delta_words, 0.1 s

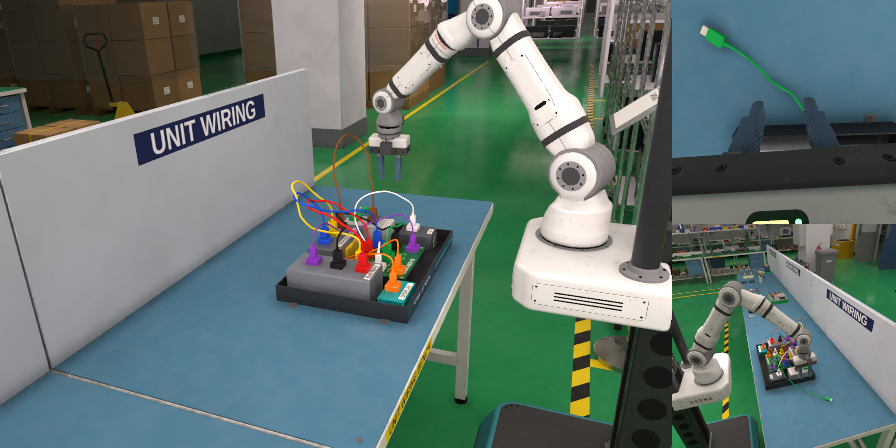R 140 486 1599, 2 100 8, 94 1 -35, 38. Base. Camera 636, -1 37 93, 100 4 0

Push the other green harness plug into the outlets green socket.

R right 14 up 9 away 43 tipaway 18 ccw 7 tipright 5
